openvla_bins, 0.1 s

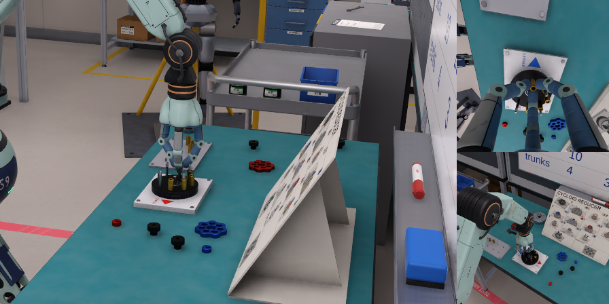R -105 22 1645, -5 94 35, 84 23 -50, 7, tips 0 -11 146, 11 6 146, -9 5 146. Base. Camera 656, 5 -94 -34

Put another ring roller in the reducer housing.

128 130 129 128 128 128 0 128 128 128 128 128 128 128 128 128 128 128 128
